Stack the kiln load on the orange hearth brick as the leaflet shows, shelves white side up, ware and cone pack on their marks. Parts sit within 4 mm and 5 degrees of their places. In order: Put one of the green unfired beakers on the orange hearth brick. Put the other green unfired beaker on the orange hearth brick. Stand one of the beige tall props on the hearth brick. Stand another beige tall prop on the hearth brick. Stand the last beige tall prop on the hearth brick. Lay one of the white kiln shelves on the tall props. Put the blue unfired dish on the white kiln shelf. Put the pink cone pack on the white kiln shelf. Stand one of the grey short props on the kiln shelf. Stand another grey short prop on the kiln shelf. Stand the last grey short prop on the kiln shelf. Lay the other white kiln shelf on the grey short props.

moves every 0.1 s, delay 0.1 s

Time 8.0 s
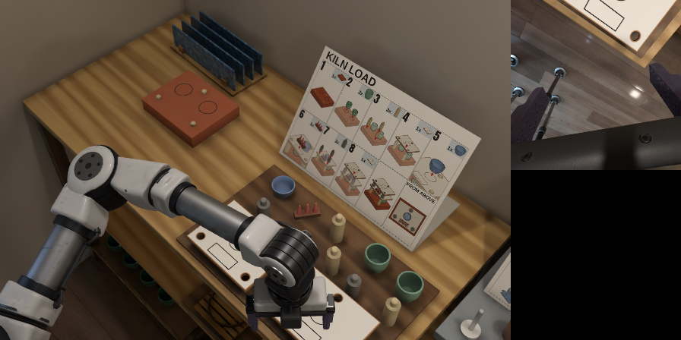C550 R513737362504600504600496500110e433692407

hold
B502502500
B508508500
B517516500
B527524500
B535531500
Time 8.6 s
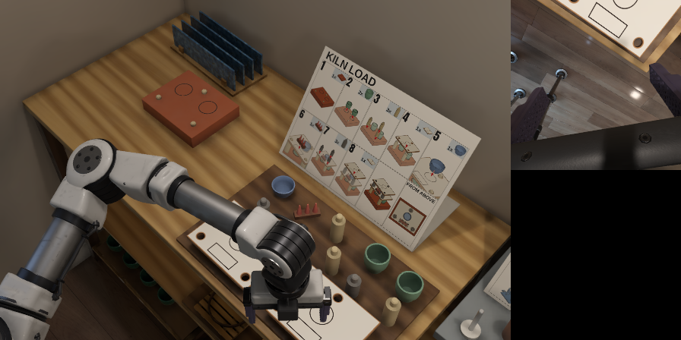C550 R511737368504600504600496500110e432692411

B540536500
B544540499
B546541499
B546542500
B544540500
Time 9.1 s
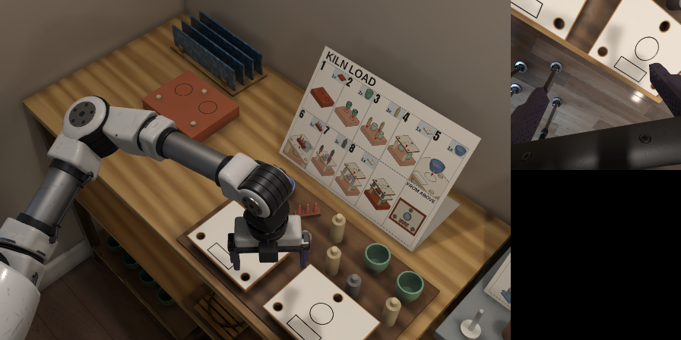C550 R503737395504600504600496500110e425692437

B540537500
B535532500
B528525500
B520518500
B511510500
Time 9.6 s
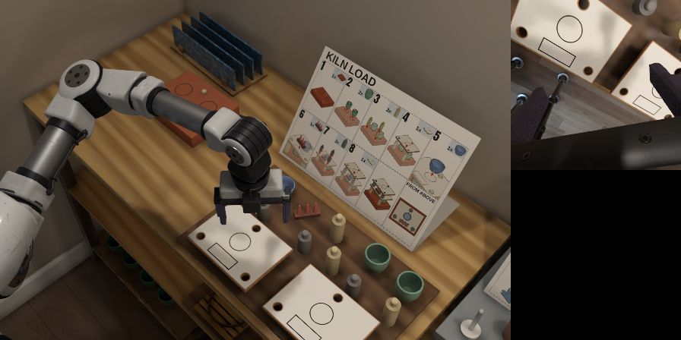C550 R497738419504600503600496500110e418692462

hold
hold
hold
hold
hold
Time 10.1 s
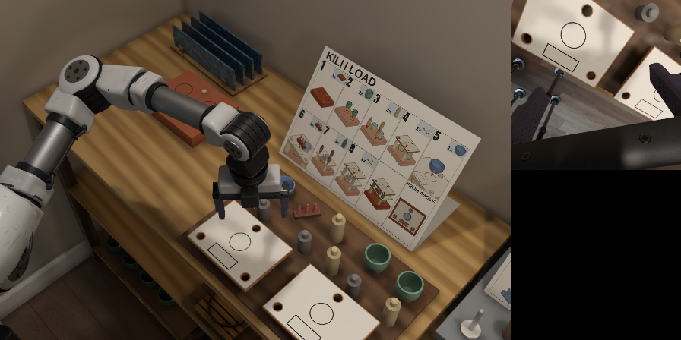C550 R496737420504600504600496500110e417692466

hold
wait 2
R500500499
R501500496498502500500
R502501492497505500500e502500499
R504501489495507500500e503498498
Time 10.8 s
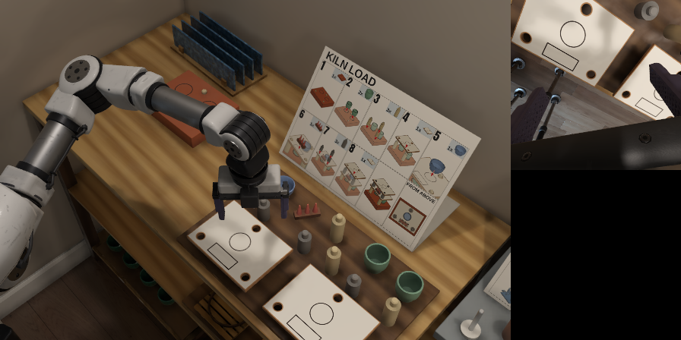C550 R496737420504600502600496498110e417692466

R505501484493509500500e503497498
R506501480491511500500e504499498
R506500476489513499500e505499497
R508499472487515498500e506499497
R509497467486516496500e506499497
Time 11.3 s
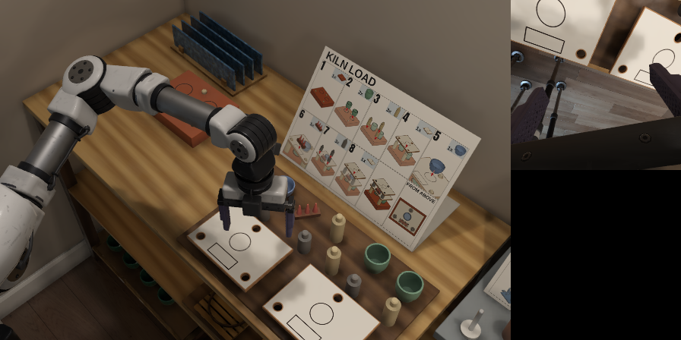C550 R499738410504599487598494481110e419691464

R511496464484517495500e508499496
R512493462483518494500e508498495
R514489460481519492500e509496494
R516486457480519489500e510497494
R519482457479518487500e510498494
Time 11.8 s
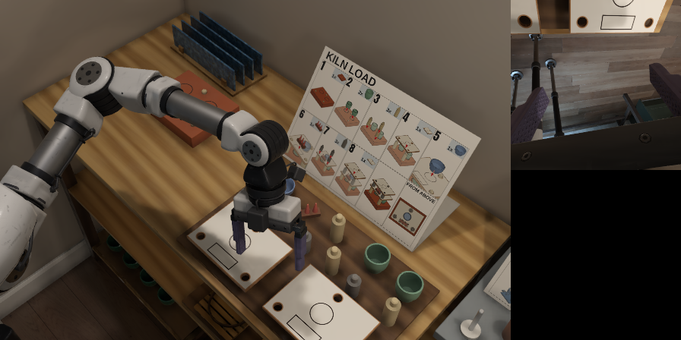C550 R505734391505591458586475456110e423690462

R521478456478517484500e511498493
R525474458478515482500e510498493
R528470460478512479500e512498492
R532467464479509477500e511497492
R536464467480506475500e512497491
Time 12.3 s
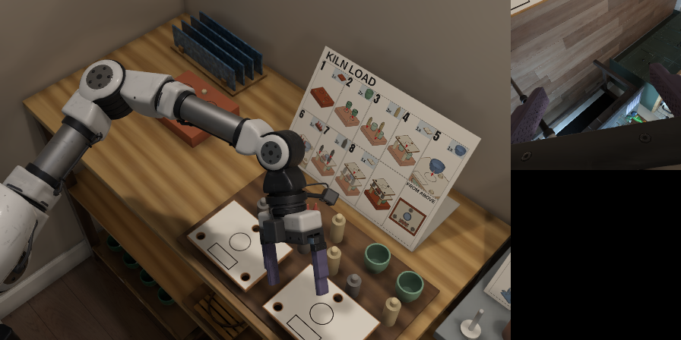C550 R517722370514566426559435452110e429689458

R540462473481503473500e512496490
R544461479483499472500e512497490
R548462486486495471500e512498490
R551463493489491471500e512497489
R553466500492487472500e512497489
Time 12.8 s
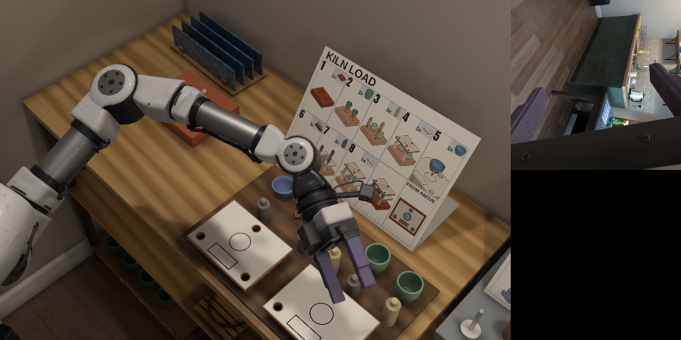C550 R538703359536531412520405474110e435687453

R554470507496483474500e511496489
R554476514500480476500e511496488
R554481521503478479500e511497488
R552488526507476482500e511497487
R548494531511475485500e510496488
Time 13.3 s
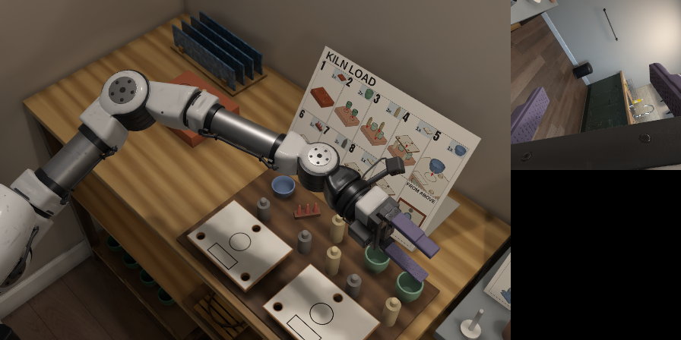C550 R565690365569508428486404477110e442685446

R543501533514475489500e511496487
R539507536517476494500e510497487
R533514536519477498500e510497487
R527518536520479502500e509497487
R521521534521481505500e509497487
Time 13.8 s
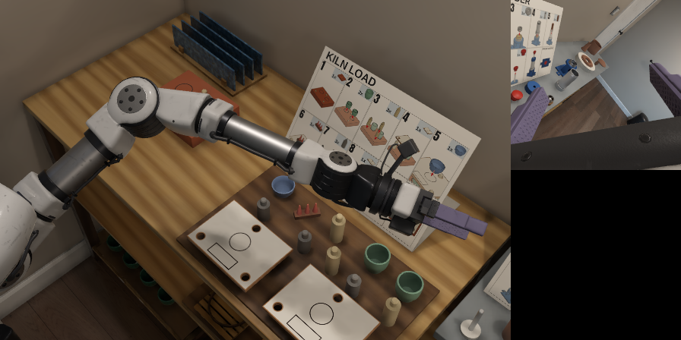C550 R585693382592512464489417446110e447683440

R515526531522484509500e509498487
R509527528522487511500e508497487
R503529525521489514500e507497488
R498529521520492516500e507496487
R494528517519495517500e506496488
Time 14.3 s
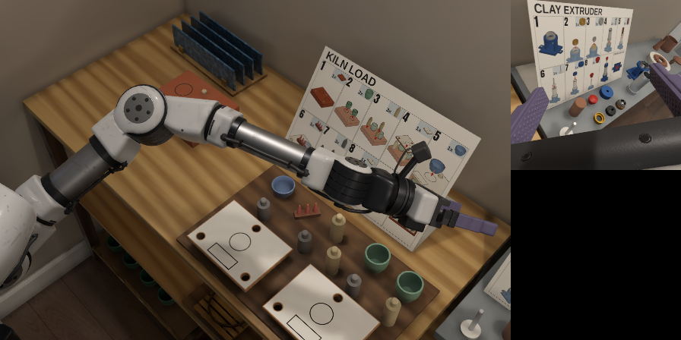C550 R590706396593536495518443420110e451681433

R491527513518498517500e505497489
R488525509516500518500e505497489
R486523506514502518500e505497489
R485521503512503517500e504497490
R485519501510504516500e504498491
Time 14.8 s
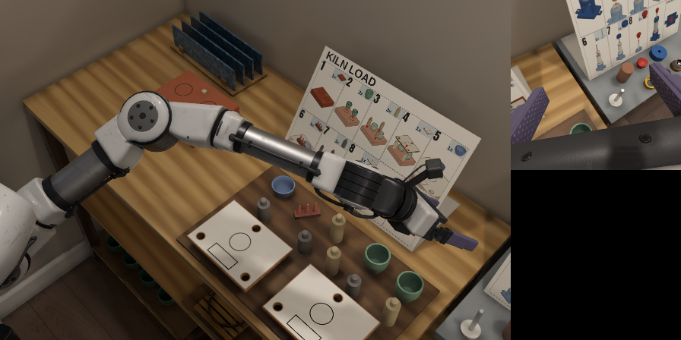C550 R584719401578562509531475408110e454680428

R485516500508505515500e504498492
R485514498507505514500e503498493
R486511498506505512500e503499494
R488509497504505510500e503499495
R490508497503505509500e502499495
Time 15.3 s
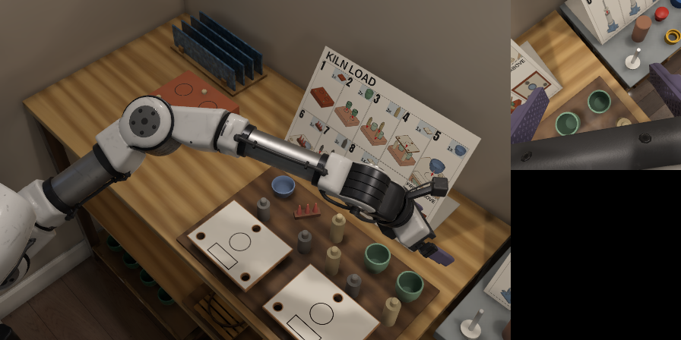C550 R577726400563577513526495404110e455679424

R492506497502504507500
R494504498502502505500
R497502500501501503500
R499501500
hold
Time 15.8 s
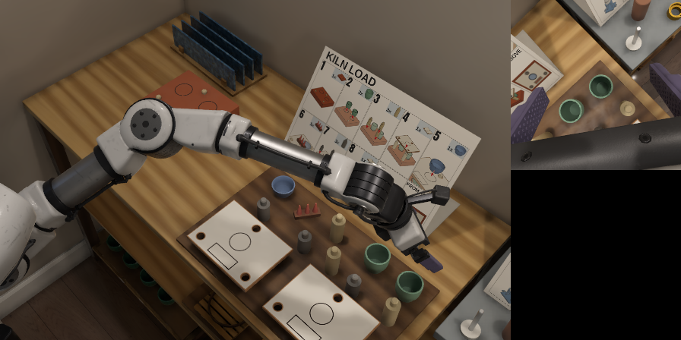C550 R574728399556582512521500402110e456679423

hold
hold
R500509500
R500519500e503514508
R500530500e505523512
R500534500e506529514
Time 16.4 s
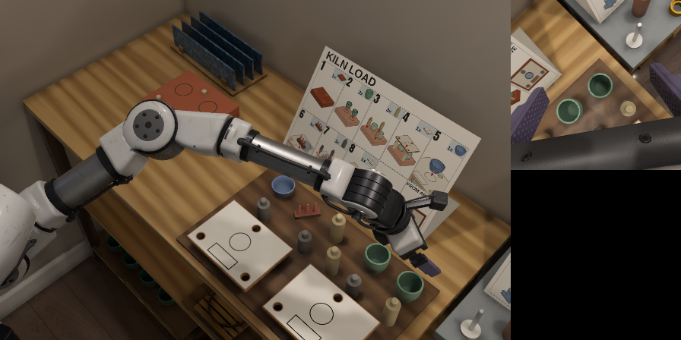C550 R574733399556582512522500402110e456681424

R500533499e505527512
R500527500e503521509
R500520500e502512504
R500515500
R500508500
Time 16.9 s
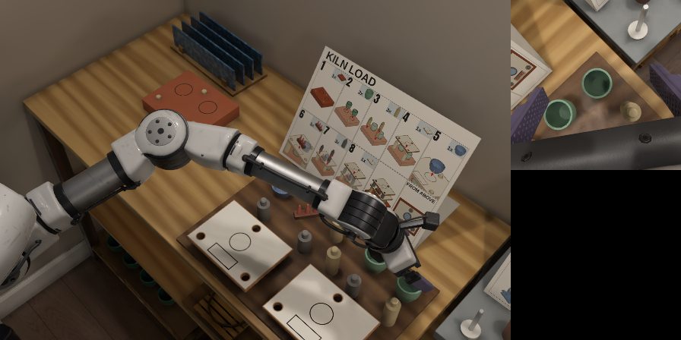C550 R574747399556582512522500402110e458692429

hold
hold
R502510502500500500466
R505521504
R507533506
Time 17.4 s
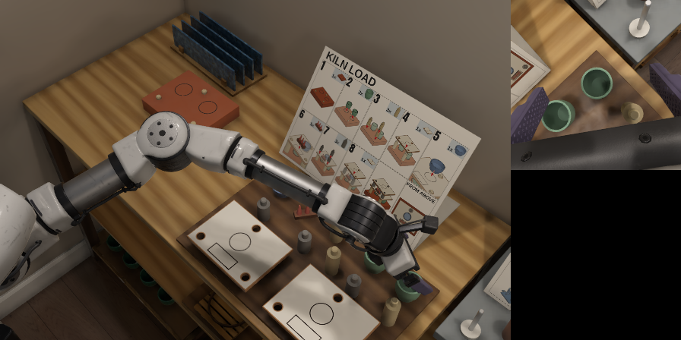C550 R574751400556582512522500402108e459694429

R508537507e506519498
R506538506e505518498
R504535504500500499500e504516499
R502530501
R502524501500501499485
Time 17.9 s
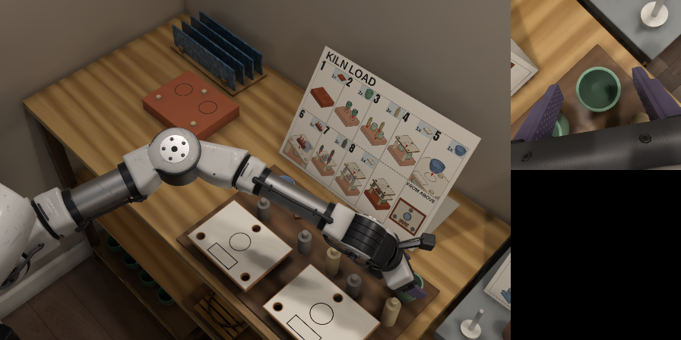C550 R578768403556582512522500402076e462703428

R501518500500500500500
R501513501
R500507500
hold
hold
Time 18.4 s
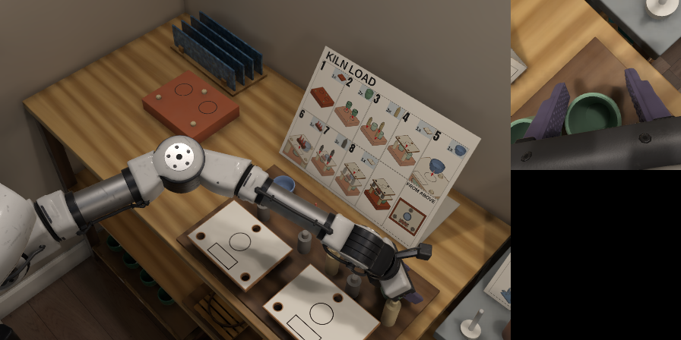C550 R578776403556582512522500402061e463708428

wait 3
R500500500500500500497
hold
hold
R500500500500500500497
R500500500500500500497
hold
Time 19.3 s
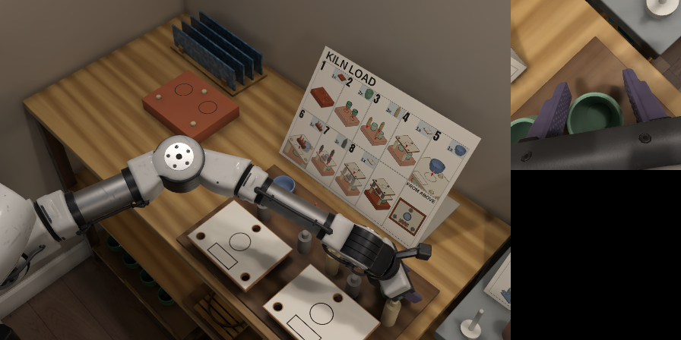C550 R578776403556582512522500402055e463708428

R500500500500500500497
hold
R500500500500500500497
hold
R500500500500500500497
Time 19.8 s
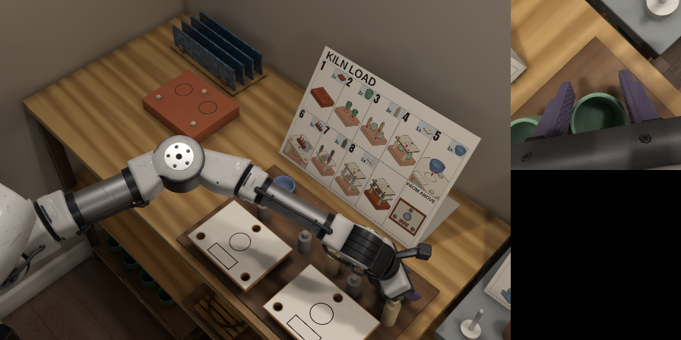C550 R578776403556582512522500402049e463708428

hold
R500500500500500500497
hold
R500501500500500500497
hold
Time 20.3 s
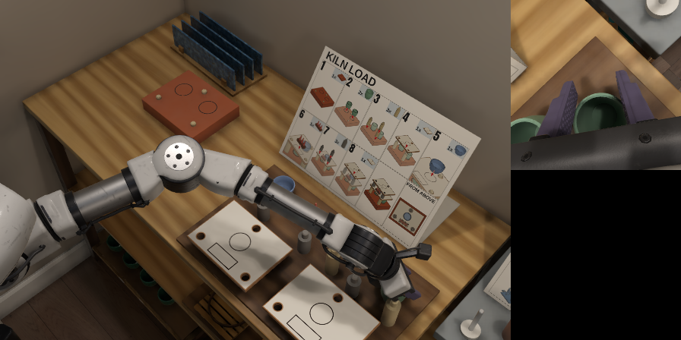C550 R578775403556582512521500402042e463708428

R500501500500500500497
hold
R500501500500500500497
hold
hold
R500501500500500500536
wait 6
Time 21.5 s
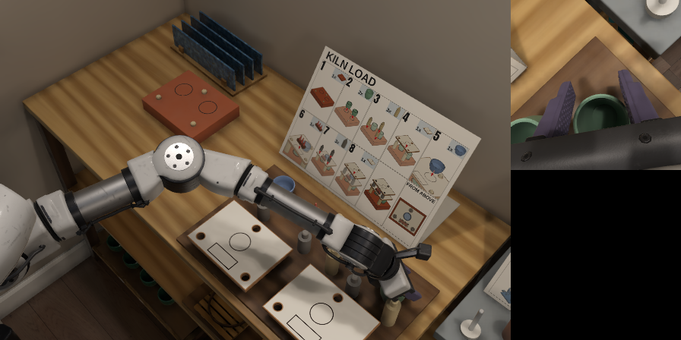C550 R578776403556582512521500402055e463708428

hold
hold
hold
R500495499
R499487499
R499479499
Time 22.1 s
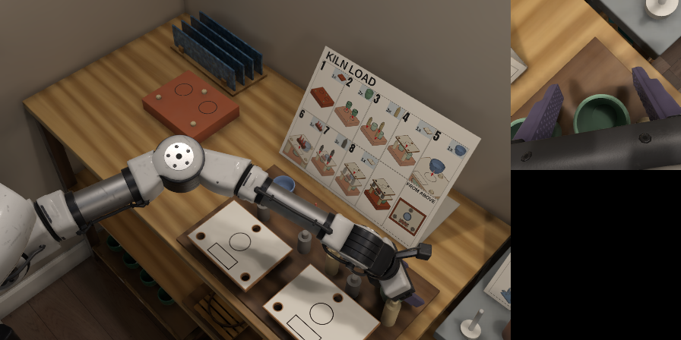C550 R578775403556582512521500402076e463708428

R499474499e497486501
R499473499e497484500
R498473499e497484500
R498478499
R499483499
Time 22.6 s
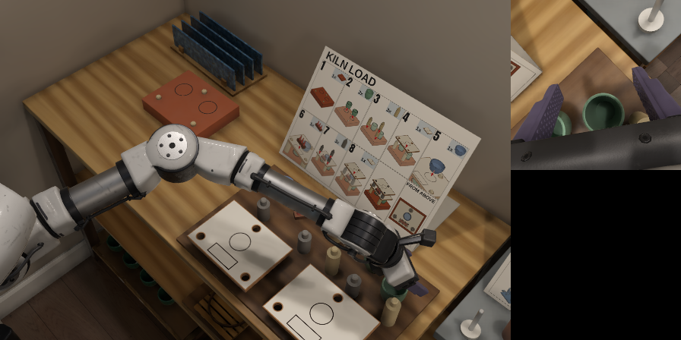C550 R577762402556582512521500402076e461701429

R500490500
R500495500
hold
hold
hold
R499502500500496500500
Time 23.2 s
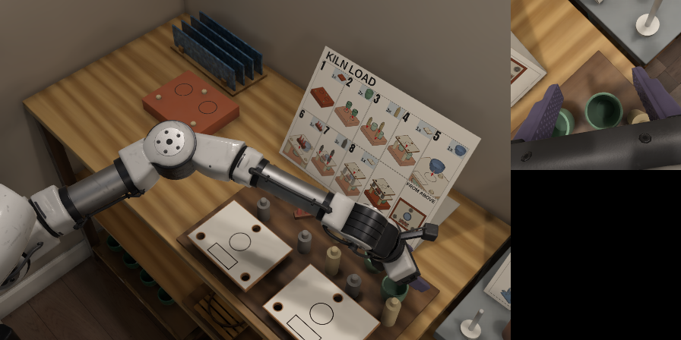C550 R577758402556582512521500402076e460699429

R497503500500491500500
R495504499500487500500
R494504500500485500500
R493505499500484501500e505495487
R493504500500483501500
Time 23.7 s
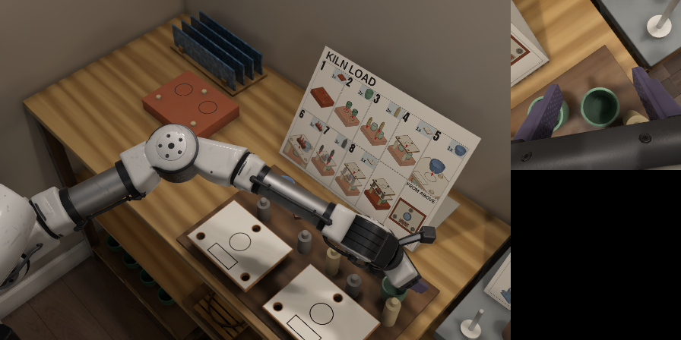C550 R575760402553582522539499408076e462698426

R493504499500483500500
R492505500500483500500
R492505499500484500500
R493507499500484501497
R494515499500486501500
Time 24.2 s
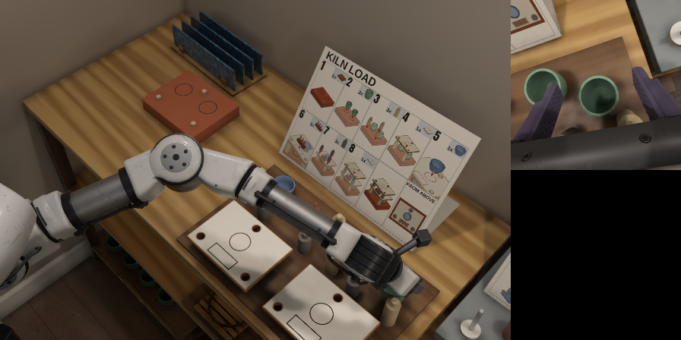C550 R571762402544582536564499423076e464698420

R495524500500489501500e507510488
R497528501501494500497
R499526502
R500522501500500500497
R500517501
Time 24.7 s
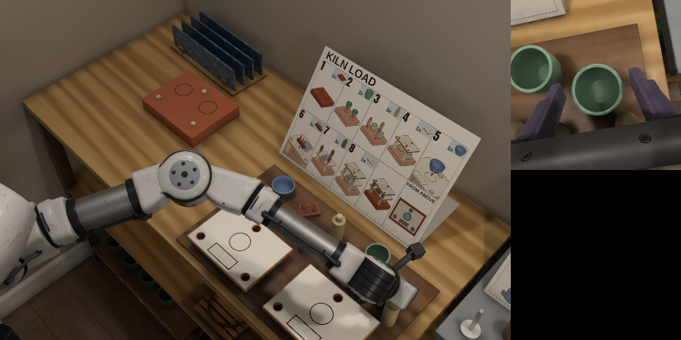C550 R569774402539582542574500432067e467703416

R500509500500500500497
hold
R500500500500500500497
hold
R500500500500500500497
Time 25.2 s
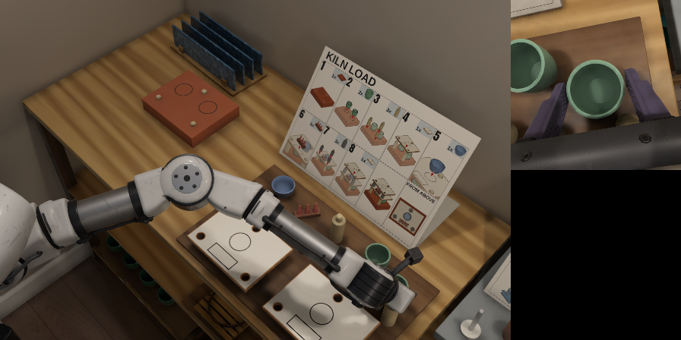C550 R569777402538582542574500432061e468706415

hold
R500500500500500500497
R500500500
R500500500500500500497
hold
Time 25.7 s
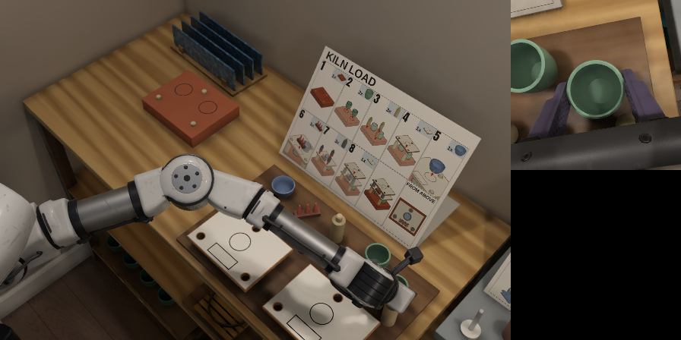C550 R570777402538582542574500432053e468706416

R500500500500500500497
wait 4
R500488500
R500474500
R501456500e495476500
R499448502e493471501
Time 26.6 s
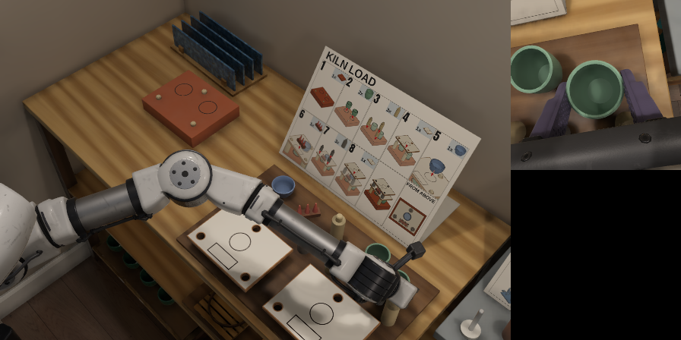C550 R569771402538582542574500432053e467703416

R492446510e488468510
R483453521500499500500e483470521
R474470534e476478536
R467487542500498500500e472494549
R463499547e468503554
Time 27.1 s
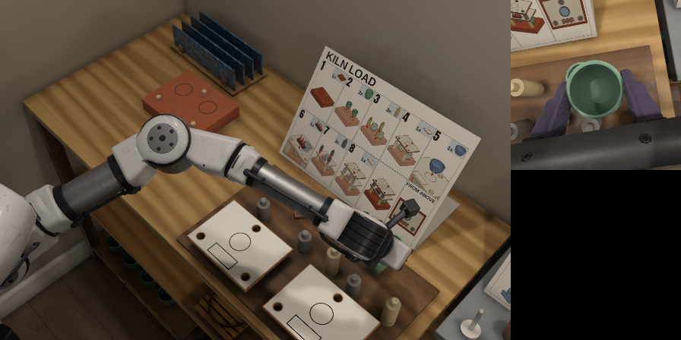C550 R562749411538582542574500433053e460689424

R462501548499498500500e466502550
R462503547e465506546
R462502547500498500500e463506542
R462504547500498501500e460502537
R463502547e459495531
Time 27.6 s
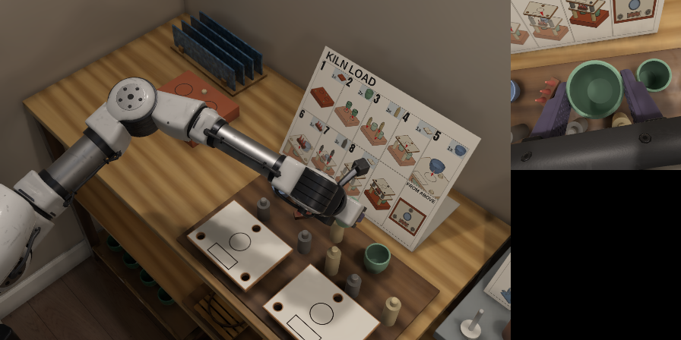C550 R543750435537582543576500435053e443691449

R462502547500498500500e458495528
R462502547500498500500e457505529
R462503547500498500500e455513529
R462503547500498501500
R463502547
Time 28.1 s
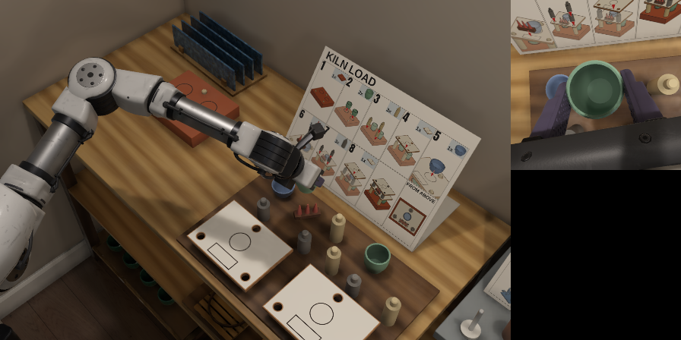C550 R524751459536582544578500437053e421692464

R463501547500498500500
R462502547500498500500e455499512
R462503547500498500500
R462503547
R462503547500498500500
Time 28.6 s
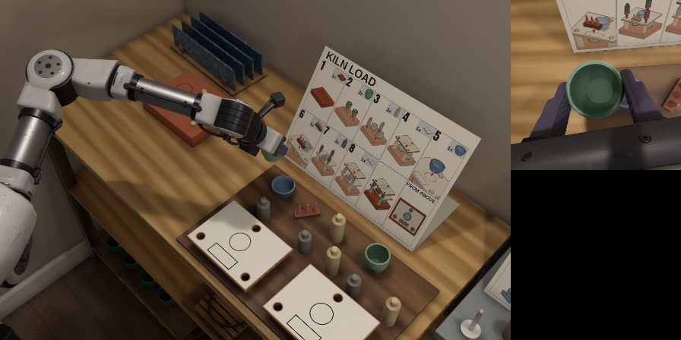C550 R505752483534582545580500439053e398693471

R462502547500498500500e461502503
R462502547500498500500e463501501
R463502547500498500500e465503500
R463503547e467505499
R462503547500498500500
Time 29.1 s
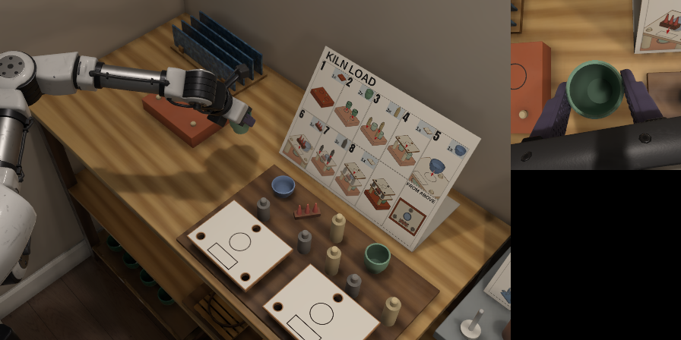C550 R487754506533582546581500442053e379696473

R462502547
R462502547501498500500
R462502547e476507497
R462502546500498500500e480506497
R462502546500498500500e484508498
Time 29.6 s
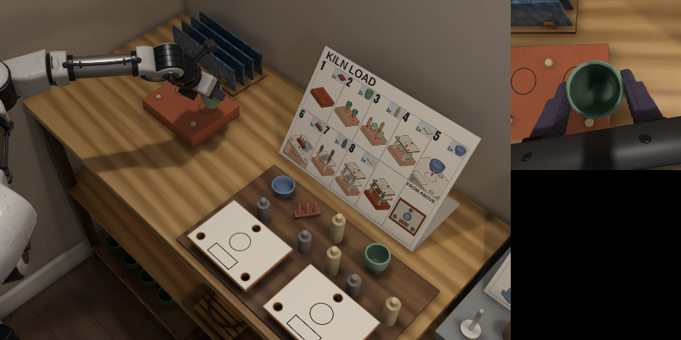C550 R468755530532582547583500444053e364700472

R464505545e487511499
R465507544501499500500e489511499
R470511537500499500500
R476513530
R484513520500499500500
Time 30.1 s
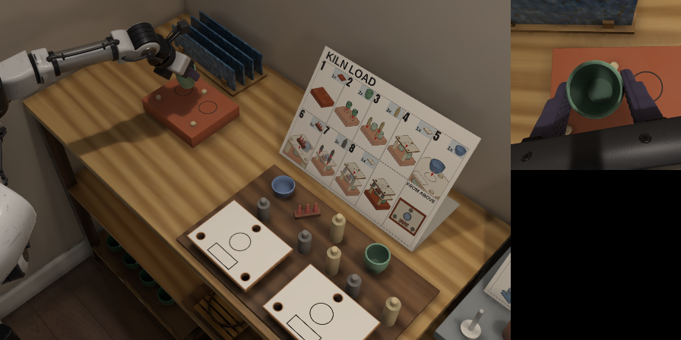C550 R451758551531582547584500446053e358705472

R489510514
R494506507
hold
hold
hold
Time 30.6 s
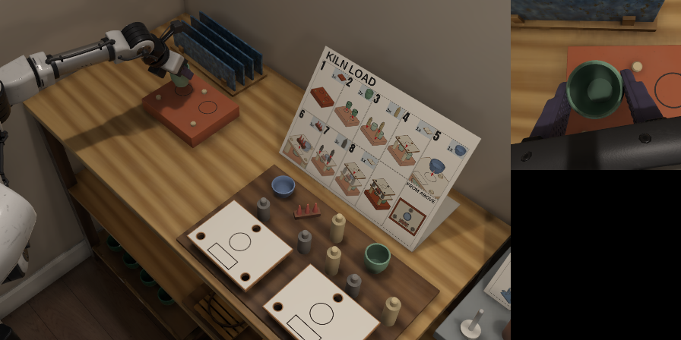C550 R447762556531582548584500446053e358709472

hold
R501506502
R502513504
R502517503
R501514501
R500511500
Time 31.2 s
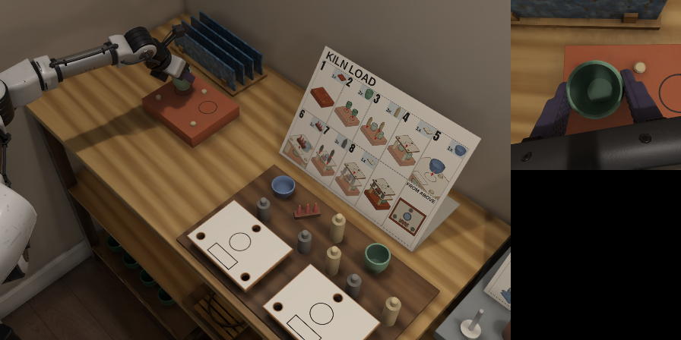C550 R447767557530582548584500446053e359711473

R500508500
R500505500
hold
hold
R500501500500500500515
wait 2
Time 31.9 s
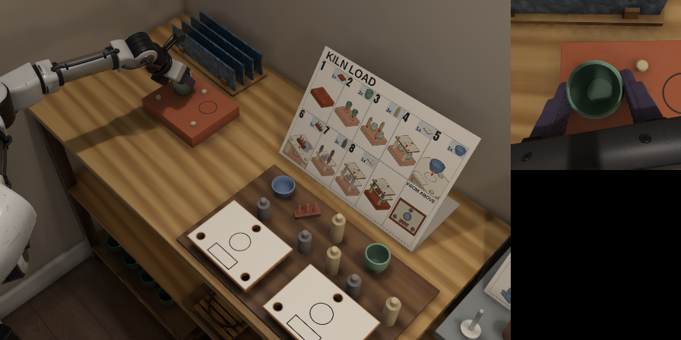C550 R447770557530582548584500446053e359713473

hold
hold
hold
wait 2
R500487500e501490500
R500474499e500484499
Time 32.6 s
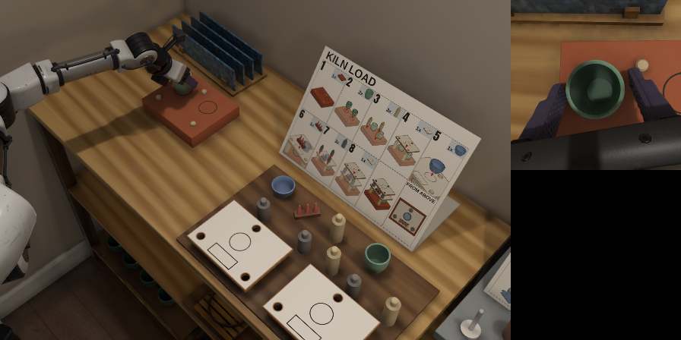C550 R447770557530582548584500446068e359714473

R501457498e499476497
R503451494500501500508e500475497
R513455483500503500500
R525469470500506500500
R535486460500508501500e505488499
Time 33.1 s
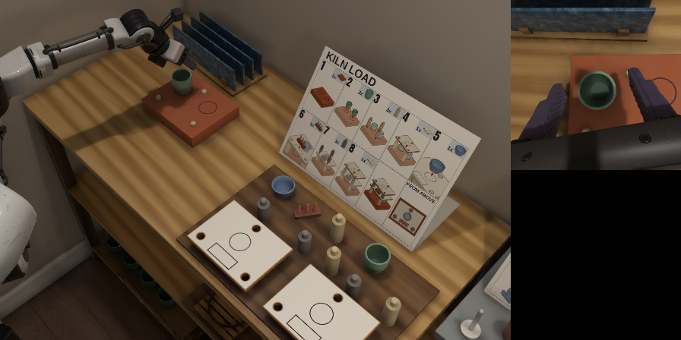C550 R449751554531582548584500445072e358703471

R538497456500508501500e508490500
R540504454499509500500e510493501
R540505454499509500500
R540505454499509500500
R540504454500509500500
